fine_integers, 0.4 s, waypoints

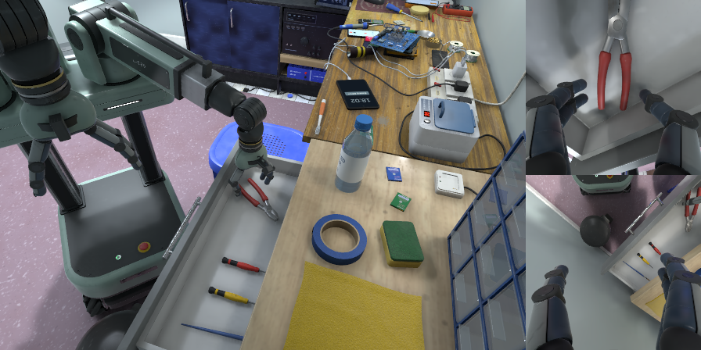R 575 56 1010, 0 0 -100, 0 100 0, 126, tips 0 -75 146, 12 74 147, -12 74 147. L 458 401 694, 0 0 -100, 14 -99 0, 74, tips 0 46 146, 12 -45 147, -12 -45 147. Camera 1044 130 1402, -62 32 -72, 46 89 0
57512,5630,101034,-1,-31416,18,12610,0,-7487,14559,1152,7361,14675,-1151,7361,14675,45771,40083,69366,31317,2145,-12,7389,0,4607,14576,1151,-4492,14669,-1152,-4492,14669

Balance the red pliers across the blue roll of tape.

57512,5641,101034,-1,-31416,10,12610,0,-7487,14560,1152,7360,14675,-1151,7360,14675,45747,40061,66854,31406,2011,31,7426,0,4640,14577,1152,-4457,14664,-1151,-4457,14664
